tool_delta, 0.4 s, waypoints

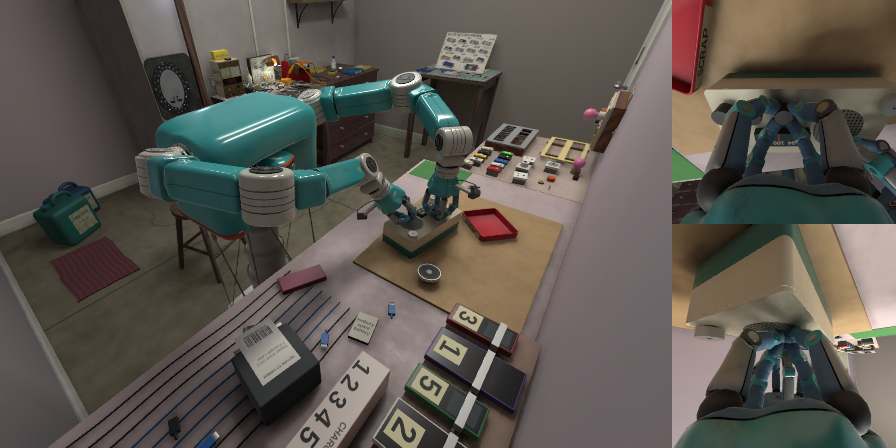R 191 516 709, 66 74 11, 40 -47 78, 3, tips 0 -6 122, 6 0 122, 0 10 123, -9 0 123. L 274 514 718, 0 100 0, -12 0 -99, 13, tips 0 14 122, 15 0 122, 0 -12 120, -12 0 120. Base. Camera 598, -1 60 80, 100 2 0

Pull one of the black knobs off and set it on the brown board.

R506494509502502500505t500493503i505500503m500500500r500500501 L501501489500500500487t500473479i464500467m500532473r532501473 B500500500
